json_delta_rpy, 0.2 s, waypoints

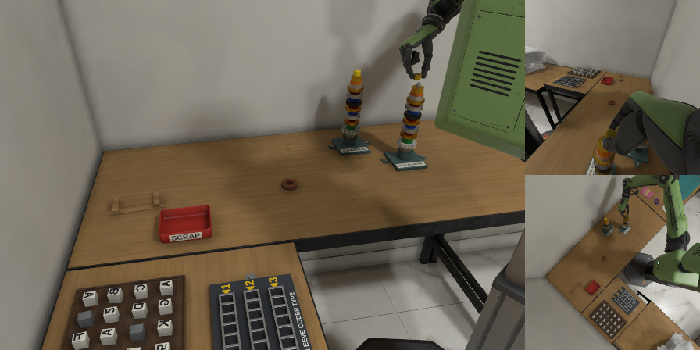R 406 -381 281, -39 26 -88, 54 84 0, 7, tips 16 32 125, 15 63 125, 6 45 64, -10 42 57. Base. Camera -159 684 704, 63 -53 -56, -66 -75 -2

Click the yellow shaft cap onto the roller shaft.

{"arm": {"position": {"x": -4.9, "y": 2.0, "z": -1.2}, "rotation": {"roll": -0.1, "pitch": 0.2, "yaw": 5.0}, "grip": 0.00, "thumb": {"thumb_x": 0.2, "thumb_y": 7.7, "thumb_z": -2.7}, "index": {"index_x": 0.8, "index_y": -7.0, "index_z": -1.9}, "ring": {"ring_x": 0.0, "ring_y": -0.8, "ring_z": 0.5}}, "base": {"forward": -0.3, "left": 0.0, "turn_left": 0.0}}
